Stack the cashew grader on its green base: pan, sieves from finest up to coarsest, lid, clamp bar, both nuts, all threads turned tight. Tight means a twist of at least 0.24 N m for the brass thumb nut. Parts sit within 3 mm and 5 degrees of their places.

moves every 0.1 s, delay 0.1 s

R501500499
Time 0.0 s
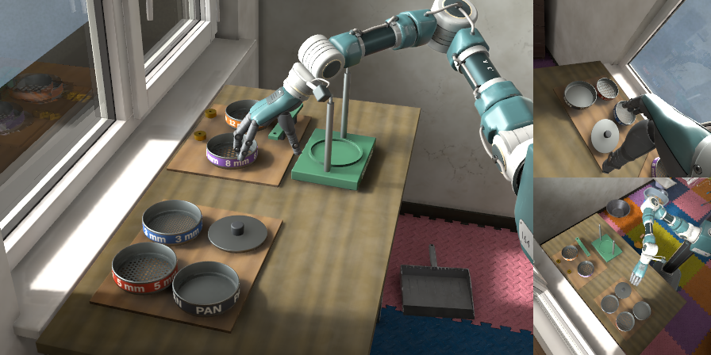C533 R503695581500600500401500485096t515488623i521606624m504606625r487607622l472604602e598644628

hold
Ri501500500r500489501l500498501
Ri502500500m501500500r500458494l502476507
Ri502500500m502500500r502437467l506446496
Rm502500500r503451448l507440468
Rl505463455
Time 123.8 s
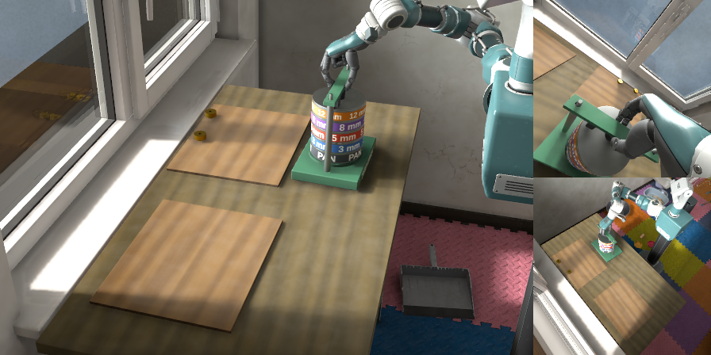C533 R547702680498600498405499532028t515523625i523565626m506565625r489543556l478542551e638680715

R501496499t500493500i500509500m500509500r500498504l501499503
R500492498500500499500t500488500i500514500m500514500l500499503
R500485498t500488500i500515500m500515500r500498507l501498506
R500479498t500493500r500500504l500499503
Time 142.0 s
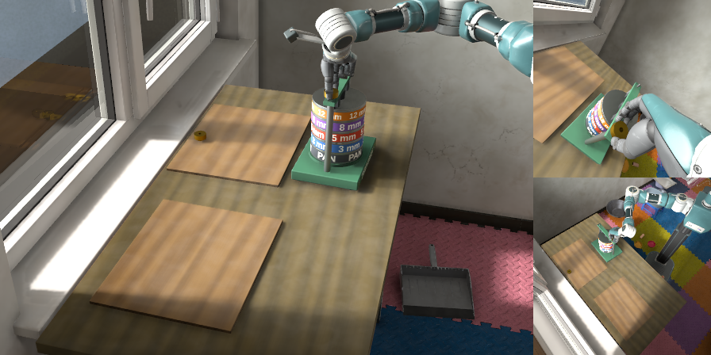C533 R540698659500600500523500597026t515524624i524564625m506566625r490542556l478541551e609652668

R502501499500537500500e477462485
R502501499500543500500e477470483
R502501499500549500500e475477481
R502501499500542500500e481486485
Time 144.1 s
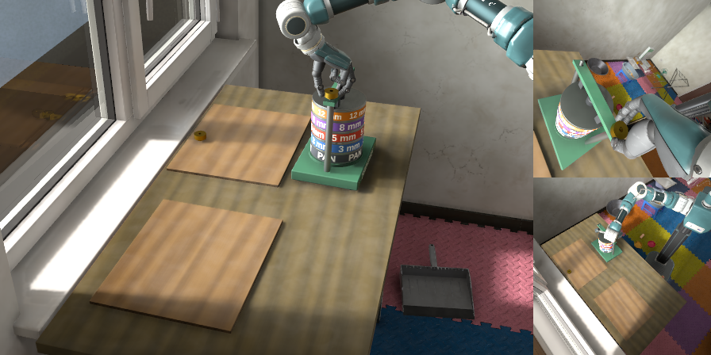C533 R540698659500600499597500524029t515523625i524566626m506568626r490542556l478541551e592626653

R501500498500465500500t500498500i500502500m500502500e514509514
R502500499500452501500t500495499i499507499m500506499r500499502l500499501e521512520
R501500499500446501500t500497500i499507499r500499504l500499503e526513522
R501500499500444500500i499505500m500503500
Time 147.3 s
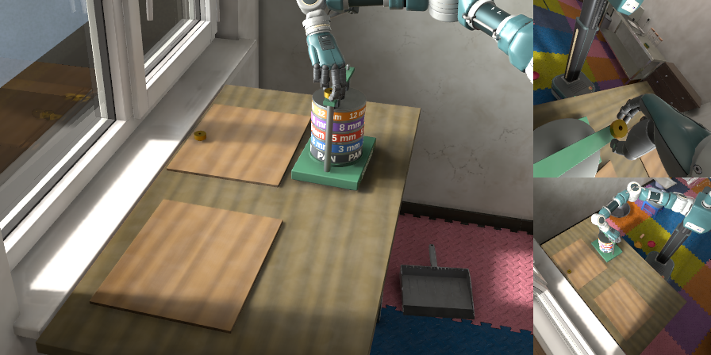C533 R540698658500600499533500406034t515522624i524572625m506571626r490540566l479539560e606641666

R502500498t500504500i500496500m500494500
R502500499500505500500t501500500i500496500m500494500
R501500499500511500500i500496500m500500499
R501501499500524500500t501505499i500499500m500497498
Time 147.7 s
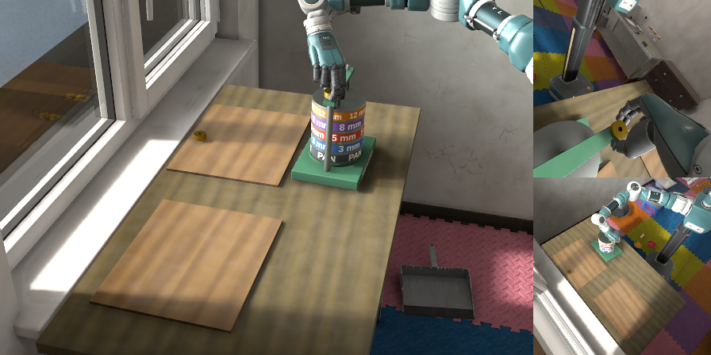C533 R540697658500600499529499404031t514522625i524567625m506567627r490540566l479539560e607642667

R501501499500537500500t501516497i499496499m500492497r500500498l500501498
R501500500500548500500t502525493i499491497m500488496r500500497l500500497
R501500500501553500500t503528491i498488496m499486495
R501500499501555501500i498488496r500500497l501500497
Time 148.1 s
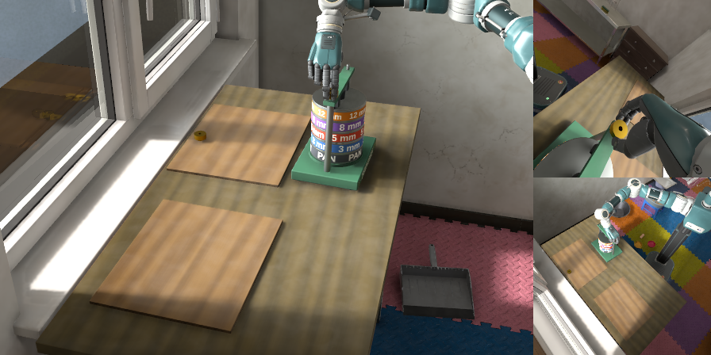C533 R540698658501600500474500403027t514525624i524567625m506566625r490540564l479539557e620645672

R501499499500554501500m499485494r500500497
R500499500500552501500l501501498
R500499500500549501500r500500497l500500498
R501499499500547501500
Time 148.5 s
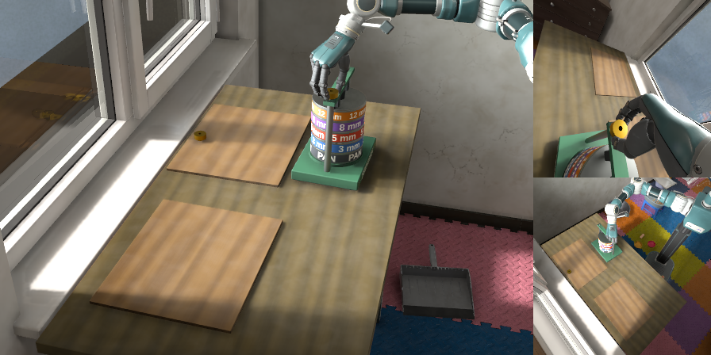C533 R540698658501600500415501447026t515525624i524567625m505565625r491540561l480540555e638653676

R501499499500546501500m500487495r499500497l500500498
R500499500500546500500
R500499500500548500500
R500499500500550500500r500501499l500501499
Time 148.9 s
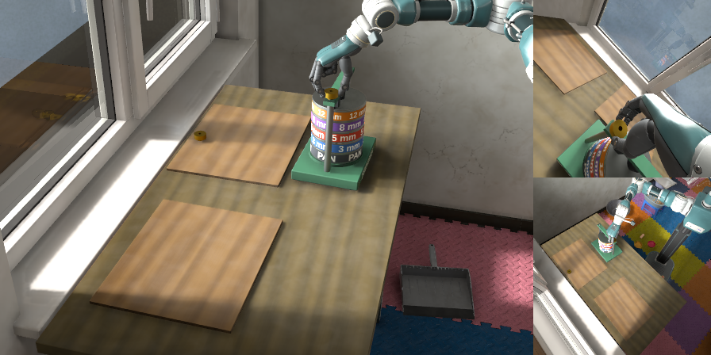C533 R540698658501600499401501510026t515525624i524567625m505565625r490540558l479540552e645655676

R500499500501552500500
R501499500501554500500
R501499500501556500500t502527491r500501499l500501499
R501499501500556500500
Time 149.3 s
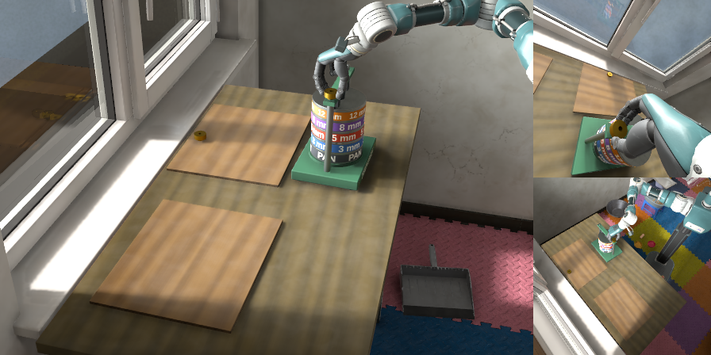C533 R540698658500600499434500575026t515525624i524567625m505565625r490541557l478541552e635651676

R501499501500556499500
R501499501500557499500r500502499e449474482
R502499500501557499500
R502499500501557499500
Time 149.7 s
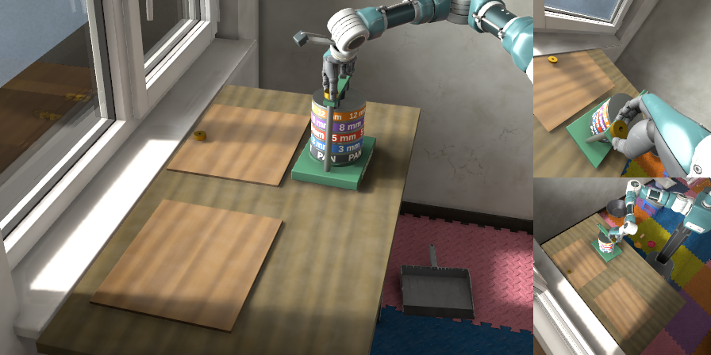C533 R540698659499600499507501600026t513524624i524566625m505565625r490542556l478542551e616645671

R502500500500556498500e463490480
R502500499500556499500e468482479
R502499499500543499500e477483483
R502498500500522499500
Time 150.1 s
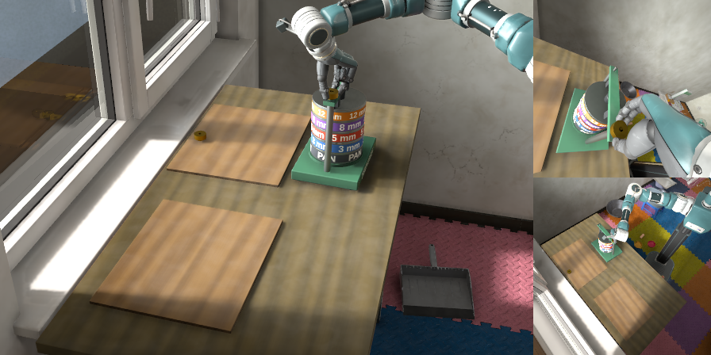C533 R540698658499600500575501566026t512524624i524566625m505565625r490543556l478542551e601639663

R502499500t506528491
hold
Rt506527492m500488495
Rt502513497i499495499m500494498
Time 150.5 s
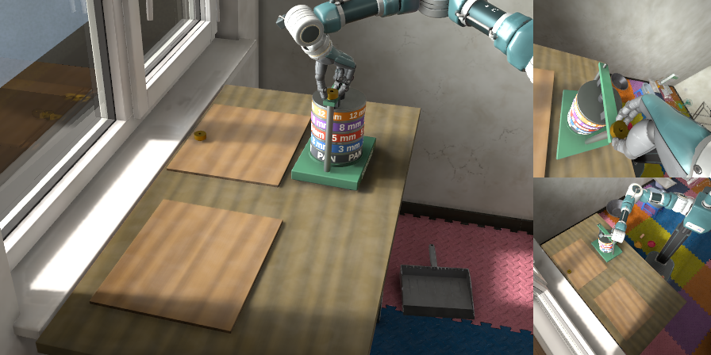C533 R540698658500600500581500558026t513524624i524566625m505565625r490543556l478542551e598637661

R501499499t499500500i499500500m500500501
R500499499t499499500i500501500m500501500
R500499498499499500500t500499500i500502500m500502500
R501500498499488500500t500499500i500502500m500502499
R501500499500471500500t500497500i500503500m500503500
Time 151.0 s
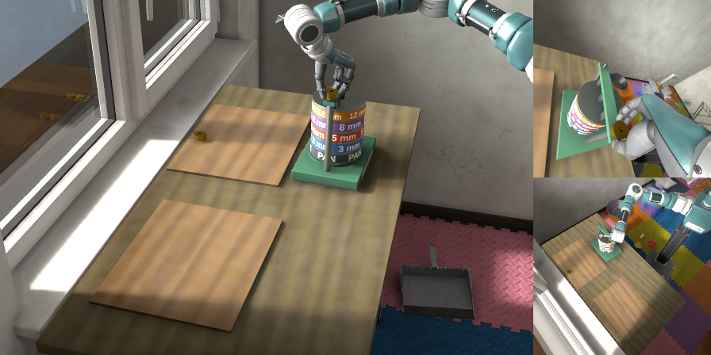C533 R540698658500600500581500558031t512522625i523568625m505568626r490543556l478542551e598636660

R502500499500457500500t501495500i500507500m501507499r500499502l500499501e520498512
R502500499500448500500t502497500i500505500r500498506l501498505
R502500499500444500500t502499500m501504500r500499504l500499504
R502500500500443500500m501500500r500499503l500499503
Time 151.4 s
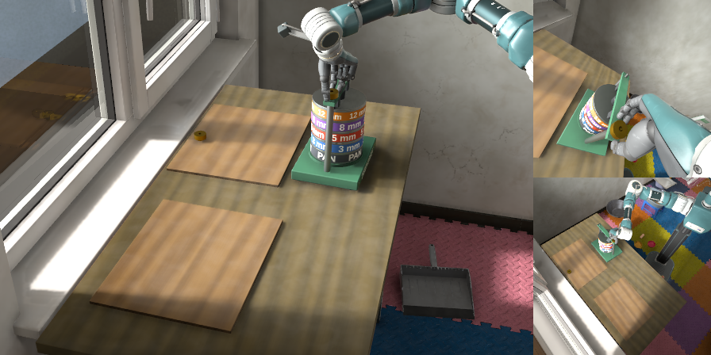C533 R540698658500600499539501592041t513518625i523574625m506574625r490542558l478540553e606636665

R501500499500443500500t501501500r500498504l500500502
R501500499500443500500
R501500499500443501500l500500502
R502500500500443501500r500500502
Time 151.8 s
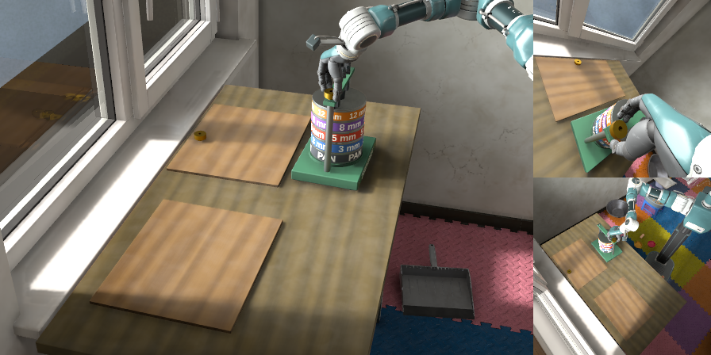C533 R540698658501600499459501591040t515519624i523575625m506574625r490539564l478540556e625645674

R502500500500444501500l500500502
R501500499500447500500r500501501l501500502
R501500500499450500500
R500500500499453501500
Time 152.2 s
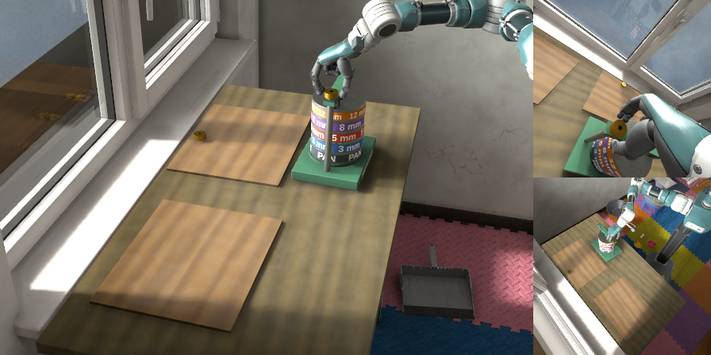C533 R540698658501600500406501535040t515519624i523575625m506574625r490540566l478540559e642655676

R501500500499454501500
R501501500499454500500
R501500500500453500500
R500500499500451500500
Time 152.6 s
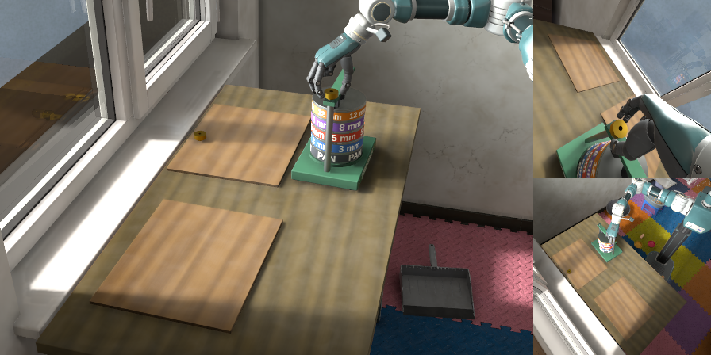C533 R540698658501600500405501469040t515519624i523575625m506574625r490540566l479540559e643655676

R501500499500448501500
R501500499500445500500
R501500499500443500500e448475488
R500500498500442500500
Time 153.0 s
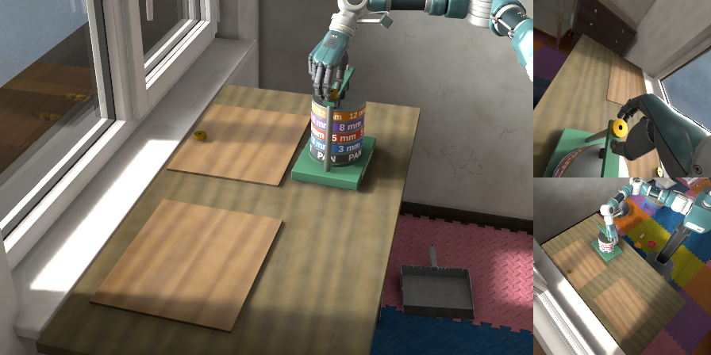C533 R540698659500600500450500413040t515519624i523575625m506574625r490540566l479540559e630649675

R501499498500442500500
R502501498499451500500
R501500498499472500500
R502500499
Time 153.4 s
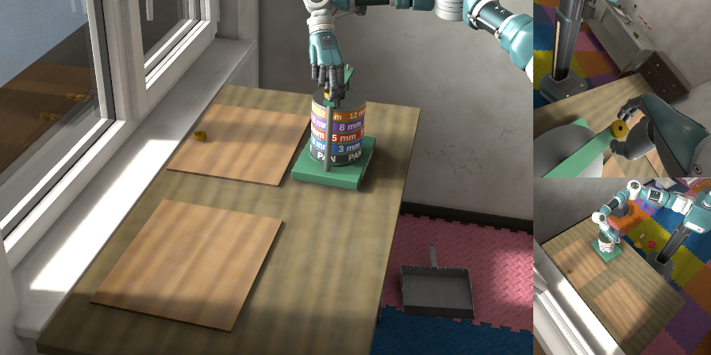C533 R540698658500600499525499403040t515519624i523575625m506574625r490540566l479540559e609642668

hold
R502501499501500499500
hold
hold
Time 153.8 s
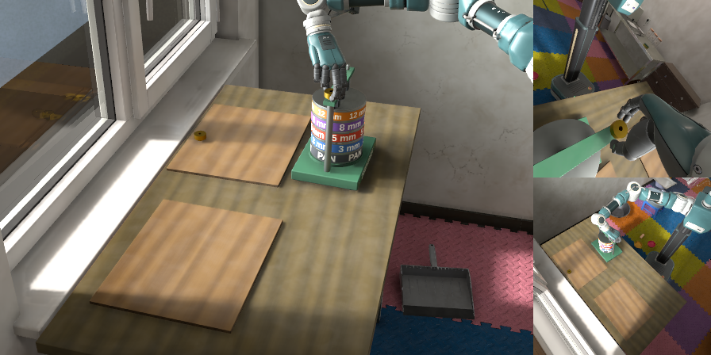C533 R540698658500600499533499406040t515519624i523575625m506574625r490540566l479540559e607642666

R501500498t500505500i500497500m500496500
R502499497i500496500m500495500
R502499497500501501500t500505500i500496500m500495500
R502500499500502501500t500500499i500496500m500495500
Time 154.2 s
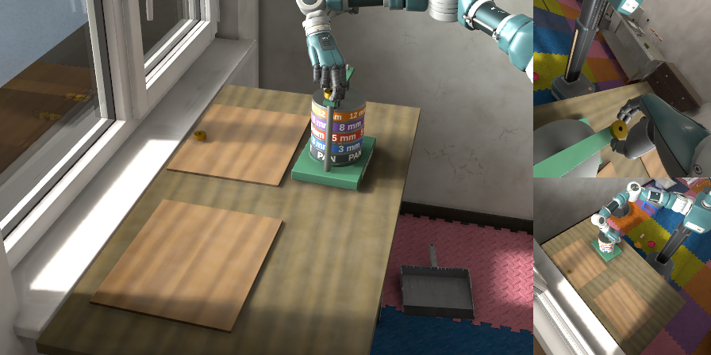C533 R540698658501600499533499406034t515522625i523572625m506571625r490540566l479540559e606642666

R501500499500506500500t500500499i500496500m500495500
R501500498500514500500i500496500m500498500
R501500499500528500500i500496500m500500499
R501500500500541500500t501500500i500496500
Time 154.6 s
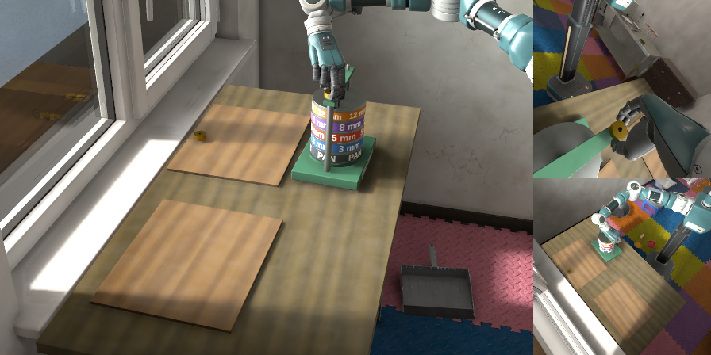C533 R540698657500600499524499403031t515521624i523567625m507567626r490540566l479540559e609642668

R500500500501550500500t501505500i500499500m500496499
R500500500501554501500t501515497i499494498m499491498r500500498l500500498
R500500500500554501500t502524494i498489497m499487496r500500497
R500500500500553501500t502525493i498487496m499487495l500500497
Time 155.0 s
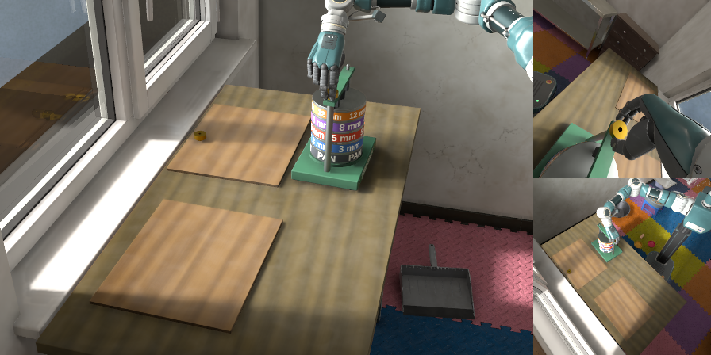C533 R540698658501600500459501409028t515523624i524567625m506566625r490540565l479540559e627647674

R500500500500551501500t502525493i498486496m500486495r500500497
R501500500500548501500t501525492r500500497l501501498
R501500500500547500500l501501498e519511499
R501500500500546500500r499500497l500501498
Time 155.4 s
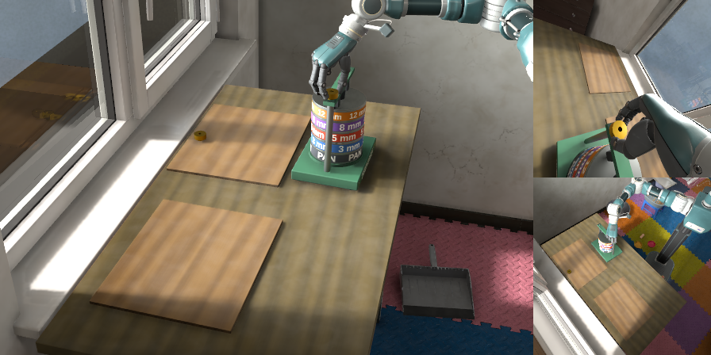C533 R540698658500600500409500459026t516524624i524566625m506565625r491540561l479540556e642654676

R501500500500547500500
R501500500500549500500r500501497l500500498
R501500500500550500500
R501500500500552500500r500501498l500501498
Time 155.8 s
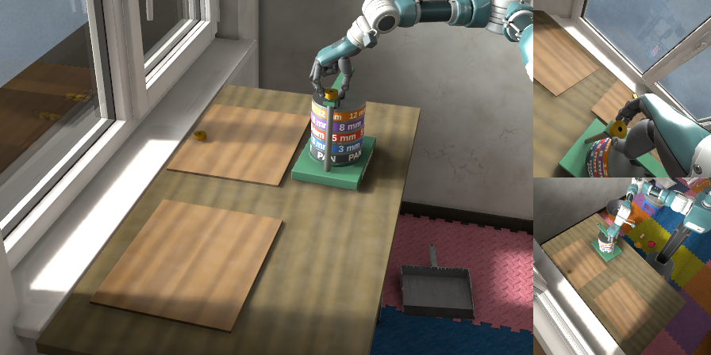C533 R540698658501600499403501524026t515524624i524566625m506565625r490540558l479541553e643654676

R501500500500555500500
R501500500501556500500
R502500500501556500500m499486494r500502499l500500499e451481489
R502500500500556500500
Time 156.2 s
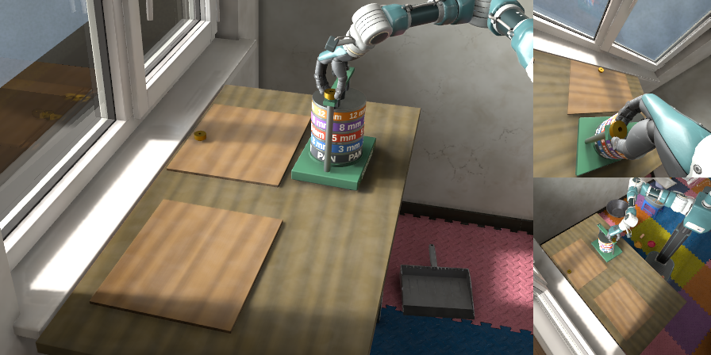C533 R540698659500600499447501585026t515524624i524565625m506565625r490541557l478542551e629649675

R502500500500556500500e451481482
R502500500500556499500
R502500499500556499500e460488480
R502500499500556500500e465488480
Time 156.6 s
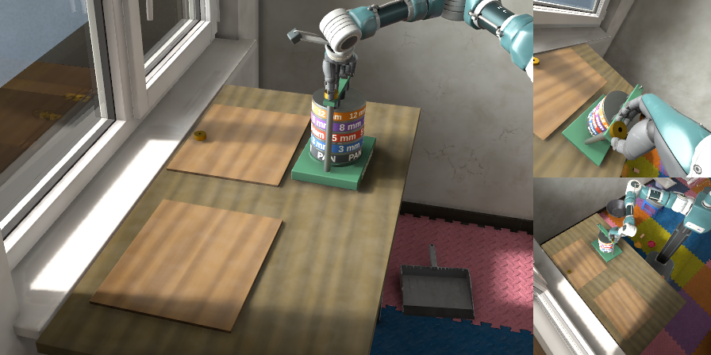C533 R540698659500600500523500597026t515523624i524565625m506565625r490543556l478542551e610642668

R502500498500554500500e470484480
R502500499500536500500
R501499499500515500500
Rt503524493i498490497m500488495r499500500
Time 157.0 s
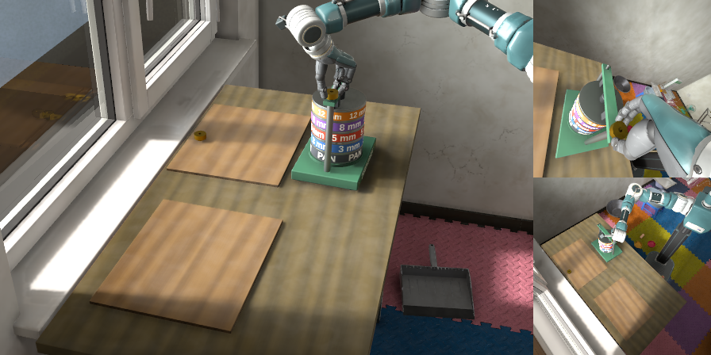C533 R540698659500600500580500560026t514523624i524565625m506565625r490543556l478542551e598637661

Rt502519496i499492498m500490497
Rt502515497i499494498m500492497
R501500499t500506499i500497499m500497499r501500500
R500500498t500500499i499500500m500500499
R500500498500499500500t500499500i500501500m500501500
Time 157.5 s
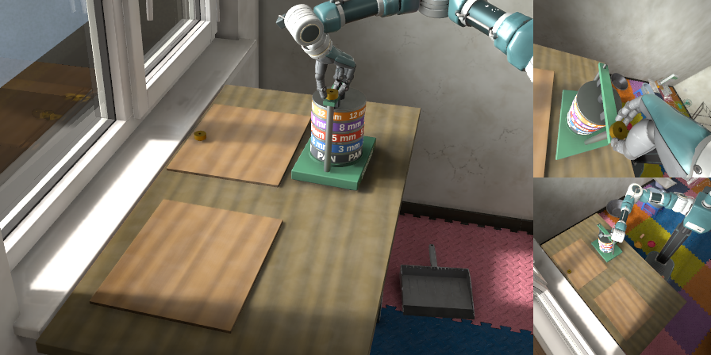C533 R540698659500600500581500558028t514523624i524566625m506565626r490543556l478542551e598637661

R500500498500497500500t500499500i500501500m500501500
R501500498500484500500t500498500i500502500m500502500
R501500498500467500500t500496500i500505500m500505500r500500501l500500501e514496508
R501500499500453500500t500497500i500507499m500508499r499500503l500499503
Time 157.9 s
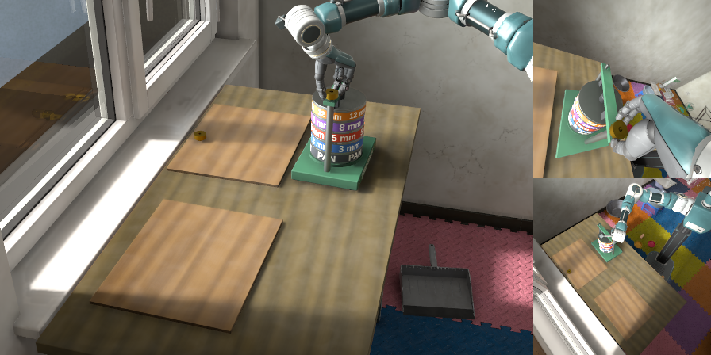C533 R540698658500600500576500565032t514521624i524568626m506568626r491543556l478542551e599637661

R501500499500446500500t501499500m501506499r499499503l501497504
R502500500500444500500i500502500m501502500r500498506l500499504
R502500499500443500500r500499504l500500502
R501500498500443500500r500500504l500500502
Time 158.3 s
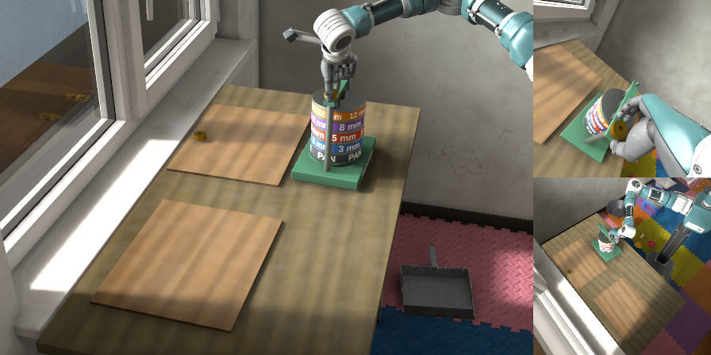C533 R540698658500600500513500599041t515519624i524575625m506575625r490541560l478539555e611638668

R501500499500443500500r500500502
R501500500499443500500r500500502l501500502
R502500500499443501500r500500502
R502500500500445501500l500500502
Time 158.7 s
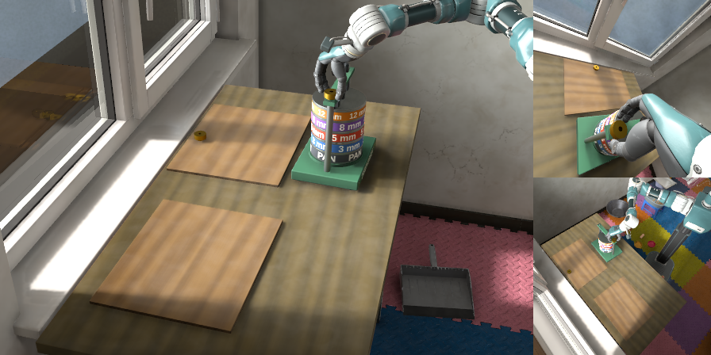C533 R540698658501600499437501577041t515519624i524574625m507574625r490541564l478540557e631649675

R502501499500448501500r500499501
R501501500499451500500r500499501
R500500500499453500500l501500501
R500500500499454501500
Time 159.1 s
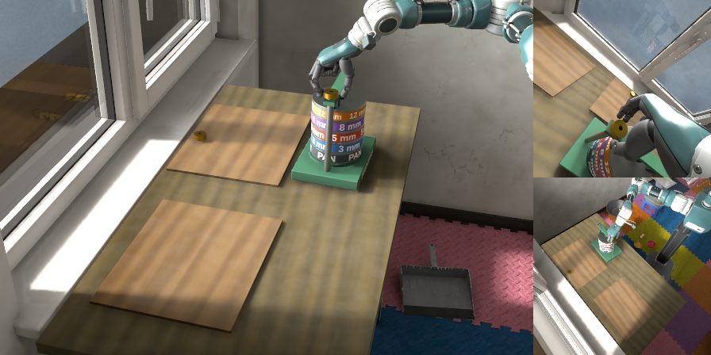C533 R540698658501600500401501513040t515519624i524574625m507574625r490540566l478539559e644656676

R501500500499453501500
R501500500500453500500
R501500499500450500500
R501501498500447500500
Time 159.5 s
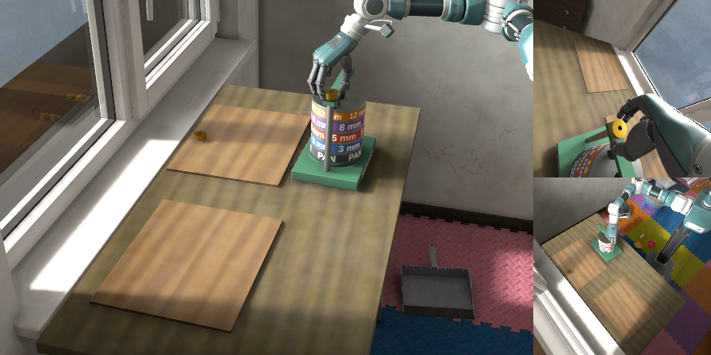C533 R540698658500600500414500449040t515519624i524574625m507574625r490540566l479540559e641654676

R501500499500445500500
R500500498500443500500e445477487
R500500498499442500500
R501499498500442500500e443483478
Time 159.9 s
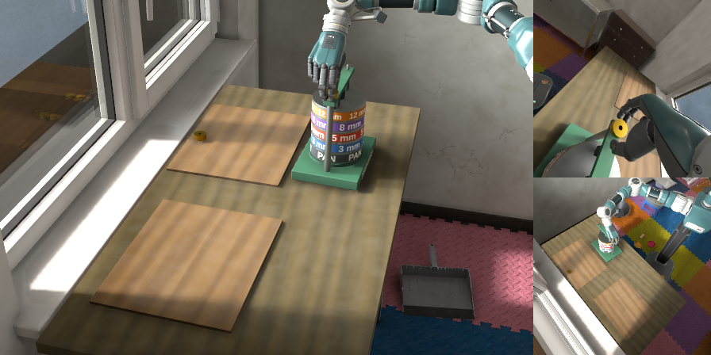C533 R540698658501600500474500403040t515519624i524574625m507574625r490540566l479540559e623646673

R502500498500457500500
R501499498500479500500
R503501500
hold
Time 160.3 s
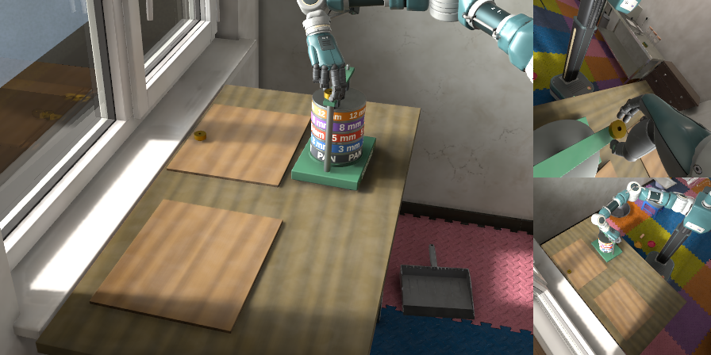C533 R540698658500600499533499406040t515519624i524574625m507574625r490540566l479540559e607641666

hold
hold
R501500498t500503500i500497500m500496500
R501500497t500504500i500495500m500495500
Rt500504500i500495500m500495500
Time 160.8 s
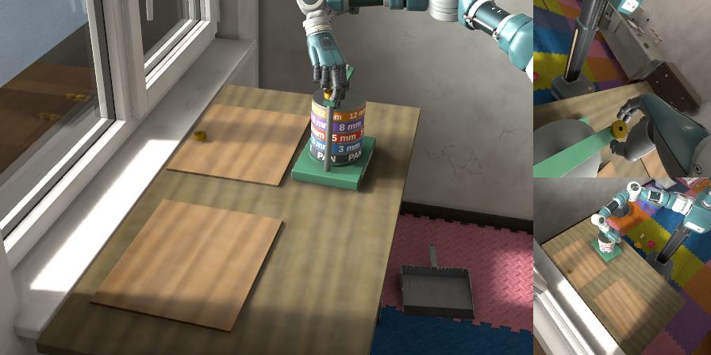C533 R540698658500600499533499406039t515519624i524574625m507573625r490540566l479540559e607641666

R501500499500502500500t500504500i500495500m500495500
R502500499500507500500t500499500i500495500m500495500
R502500499500514500500i500495500m500494500
R501500499500527501500t500506499i499498499m500497499
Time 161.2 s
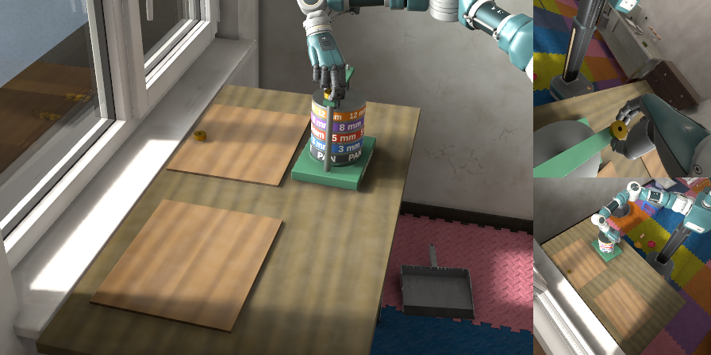C533 R540698658500600499529499404031t515522624i524567626m507568626r490540566l479540559e607642667

R500500500501541501500t501517497i499494498m499493497r500500497l500500498e538505515
R501500500500550500500t502526493i498489496m499490495
R501500499500554500500t503525493i498486496m499488495r500500497l500500497
R500500500500554501500t503526492i498485495m500486494r500500497
